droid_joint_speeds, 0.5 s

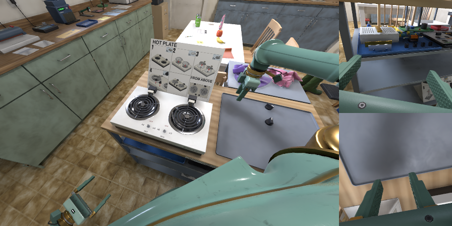R joints 78 89 -78 99 119 -98 -8, 392 -525 927, -1 2 -100, -75 66 2, 45. L joints -9 26 0 67 151 -85 68, 322 258 685, 49 -86 -13, -87 -47 -16, 110. Torso joints 307. Base. Head -24 53. Camera 146 -30 1334, 55 -24 -80, -40 -92 0

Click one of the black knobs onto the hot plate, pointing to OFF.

[-0.18, 0.14, -0.06, -0.59, 0.07, 0.30, -0.16, 0.60, 0.00, 0.00, 0.00, 0.00, 0.00, 0.00, 0.00, 0.00, 0.000, 0.000, 0.000, 0.000, 0.00, 0.00]
